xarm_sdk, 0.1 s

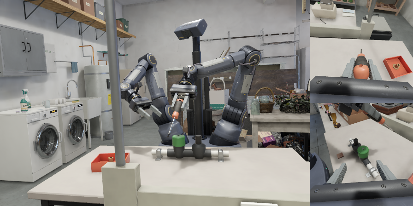R 354 -195 189, 37 76 -53, 90 -44 0, 77. L 486 -57 242, 78 -18 -60, -16 -98 9, 32. Base. Camera 1521 81 373, -97 -22 -10, -22 97 -5
right.set_servo_cartesian([353.9, -195.0, 188.9, -179.5, -58.0, 63.3])
right.set_gripper_position(595)
left.set_servo_cartesian([485.6, -57.4, 241.7, 171.7, -52.8, -2.8])
left.set_gripper_position(247)
base.move(0.0, 0.0, 0.0)

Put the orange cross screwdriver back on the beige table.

right.set_servo_cartesian([377.9, -187.6, 201.2, -179.8, -58.4, 67.6])
right.set_gripper_position(402)
left.set_servo_cartesian([491.7, -58.4, 236.2, 169.0, -57.7, -9.6])
left.set_gripper_position(184)
base.move(0.1, -0.1, 0.0)
